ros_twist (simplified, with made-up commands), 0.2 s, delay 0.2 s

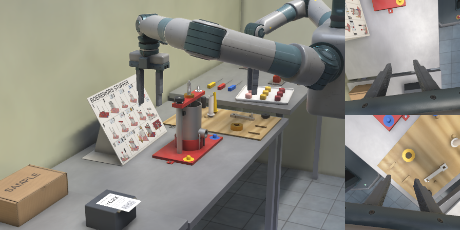R 454 -323 188, 0 1 -100, 55 -83 0, 60. L 598 369 315, 0 0 -100, -100 3 0, 57. Camera -261 1982 884, 41 -85 -32, -90 -43 0

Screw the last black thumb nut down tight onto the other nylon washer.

right_twist: {linear: {x: -0.012, y: -0.202, z: -0.059}, angular: {x: 0.00, y: 0.00, z: 0.72}}
right_gripper: {position: 0.060}
left_twist: {linear: {x: 0.000, y: -0.002, z: 0.001}, angular: {x: 0.00, y: 0.00, z: 0.00}}
left_gripper: {position: 0.057}
